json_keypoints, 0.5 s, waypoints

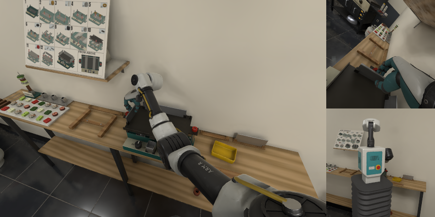R 667 -177 149, 7 4 -100, 73 68 7, 16, tips 14 31 124, 24 62 125, 7 62 125, -10 40 63, -22 41 55. Base. Head -28 40. Camera 75 -43 662, 67 -36 -65, -47 -88 1
{"arm": {"points": [658.9, -181.6, 268.3, 653.4, -189.3, 147.3, 680.1, -164.6, 150.0], "thumb": [14.5, 30.9, 124.5], "index": [24.0, 62.4, 125.2], "middle": [6.5, 62.4, 125.0], "ring": [-10.4, 40.2, 62.8], "little": [-22.2, 40.6, 55.4]}, "base": [0.0, 0.0, 0.000], "head": [-0.487, 0.697]}

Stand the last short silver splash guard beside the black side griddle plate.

{"arm": {"points": [659.0, -182.1, 287.5, 653.5, -189.8, 166.5, 680.2, -165.1, 169.2], "thumb": [15.3, 31.0, 124.2], "index": [24.0, 62.5, 125.2], "middle": [6.6, 62.3, 125.0], "ring": [-10.3, 40.4, 65.8], "little": [-20.9, 38.9, 59.5]}, "base": [-0.1, 0.0, 0.000]}
